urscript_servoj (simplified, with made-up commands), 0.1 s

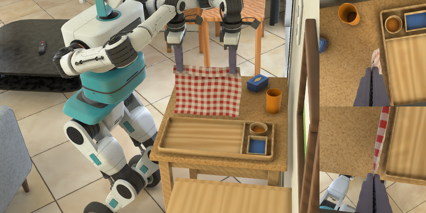R joints 112 8 -85 95 -67 96 -110, 356 34 223, 0 0 -100, 34 -94 0, 2. L joints 104 16 -84 63 -82 105 -112, 549 100 222, 0 -1 -100, 33 -94 1, 2. Torso joints 259. Base. Camera 1181 -1228 1125, -49 65 -58, 84 54 -10
right: servoj([1.9611, 0.1363, -1.4804, 1.6607, -1.1698, 1.6706, -1.9218])
right: rq_move(250)
left: servoj([1.8157, 0.2805, -1.4612, 1.1050, -1.4304, 1.8243, -1.9484])
left: rq_move(251)
set_torso([0.259])
set_base([0.000, 0.000, 0.0000])

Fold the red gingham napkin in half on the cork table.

right: servoj([1.9445, 0.0947, -1.4971, 1.6534, -1.1879, 1.6471, -1.8974])
right: rq_move(245)
left: servoj([1.7949, 0.3409, -1.4696, 1.1827, -1.4330, 1.8030, -1.9350])
left: rq_move(247)
set_torso([0.258])
